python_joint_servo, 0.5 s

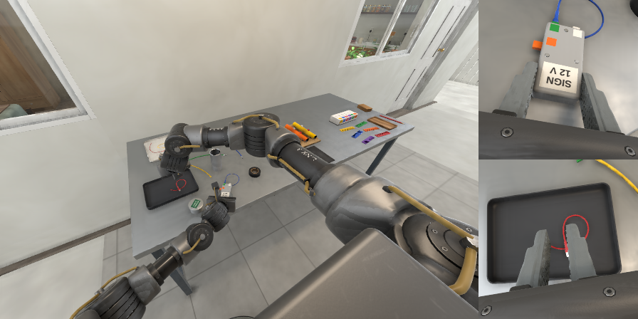R joints 84 10 -93 76 -60 -38 -40, 712 -53 132, 65 6 -76, 10 -100 0, 18. L joints 40 -10 -77 70 8 -50 -134, 568 -221 18, 69 -47 -56, -56 -83 0, 43. Torso joints 791. Camera 124 -41 645, 66 -37 -65, -49 -87 0
right.servo_j([1.468, 0.177, -1.626, 1.319, -1.044, -0.668, -0.694])
right.gripper.move(0.018)
left.servo_j([0.707, -0.172, -1.343, 1.226, 0.137, -0.876, -2.340])
left.gripper.move(0.043)
torso.move(0.791)

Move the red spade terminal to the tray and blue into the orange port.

right.servo_j([1.571, 0.287, -1.619, 1.357, -1.301, -0.435, -0.391])
left.servo_j([0.705, -0.173, -1.348, 1.219, 0.142, -0.869, -2.341])
left.gripper.move(0.034)
torso.move(0.794)
